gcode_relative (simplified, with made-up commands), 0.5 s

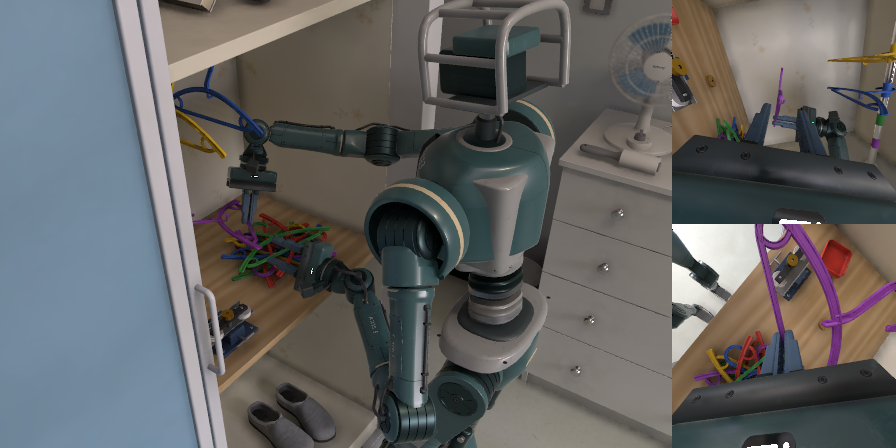R 559 97 212, -14 43 -89, 63 74 26, 4. L 394 187 238, 100 6 6, -4 -38 92, 36. Base. Camera -388 1065 1084, 48 -68 -55, -82 -57 -1

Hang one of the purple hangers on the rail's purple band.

T1 G91 G1 X-2.5 Y2.6 Z4.3 A1.8 B-1.2 C4.2 S0.3
T2 G91 G1 X-4.5 Y-0.7 Z-4.4 A-2.1 B1.3 C-0.6 S36.4
